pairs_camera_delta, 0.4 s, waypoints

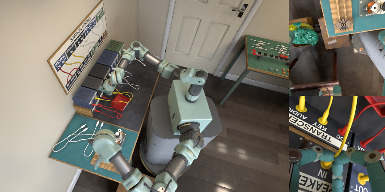R -301 -39 1298, -51 35 79, -28 79 -54, 1, tips 0 -13 133, 4 2 132, -6 5 131. L -164 306 846, -5 56 83, -6 -83 55, 142, tips 0 82 147, 71 -41 147, -71 -41 147. Base. Camera 1190, 5 -56 -83

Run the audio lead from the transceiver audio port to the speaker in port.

R: position x=-2 y=+1 z=+1 rotation rx=+0.0 ry=+0.0 rz=-0.3 grip=+22 thumb thumb_x=+0 thumb_y=+23 thumb_z=-21 index index_x=-27 index_y=-15 index_z=-32 middle middle_x=+24 middle_y=-15 middle_z=-29 | L: position x=-2 y=+0 z=+1 rotation rx=-0.1 ry=+0.1 rz=+0.0 | base forward=+1 left=+0 turn_left=+0.0
